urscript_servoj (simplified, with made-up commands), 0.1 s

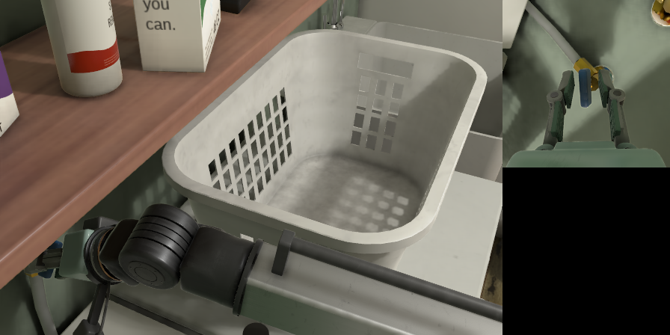R joints -10 99 274 262 -11 -42 64, 1212 169 178, 85 1 -53, 40 64 66, 33. Torso joints 502. Base. Camera 727 507 730, 37 -71 -60, -89 -46 -1
servoj([-0.1704, 1.7295, 0.274, 0.262, -0.1988, -0.7347, 1.1200])
rq_move(169)
set_torso([0.502])
set_base([0.000, 0.000, 0.0000])

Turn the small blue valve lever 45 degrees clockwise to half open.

servoj([-0.1736, 1.7383, 0.270, 0.258, -0.2113, -0.7453, 1.1344])
rq_move(113)
set_base([0.000, 0.000, -0.0002])
